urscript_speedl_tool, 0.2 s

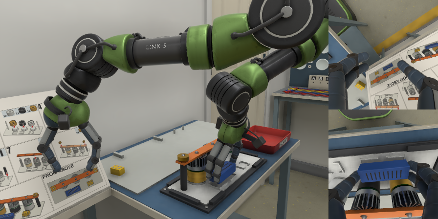R 147 329 660, -16 98 14, -66 0 -75, 84, tips 0 -50 145, 12 51 146, -12 51 147. L -205 247 538, 0 100 0, -99 0 -17, 53, tips 0 36 146, 12 -34 147, -12 -35 147. Base. Camera 375, -1 24 97, 100 4 0

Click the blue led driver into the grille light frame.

speedl(in_tool([0.002, -0.005, 0.017, 0.00, 0.00, 0.02]), a=5) # right
rq_move(115) # right
set_thumb([0.000, 0.000, 0.000]) # right
set_index([0.000, 0.000, 0.000]) # right
set_middle([0.000, 0.000, 0.000]) # right
speedl(in_tool([0.000, 0.000, 0.000, 0.00, 0.00, 0.00]), a=5) # left
rq_move(147) # left
set_thumb([0.000, 0.000, 0.000]) # left
set_index([0.000, 0.000, 0.000]) # left
set_middle([0.000, 0.000, 0.000]) # left
set_base([0.000, 0.000, 0.00])
